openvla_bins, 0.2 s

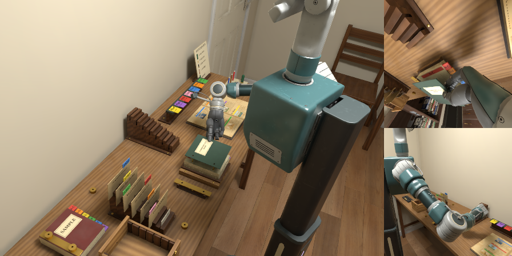R 72 51 1361, -13 71 -70, -1 70 71, 0, tips 15 40 124, 24 53 125, 6 53 125, -10 43 56, -22 42 51. Base. Camera 955, 9 -79 -60

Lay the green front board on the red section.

128 128 128 128 128 128 0 128 128 128 128 128 128 128 128 128 128 128 128 128 128 128 128 128 128
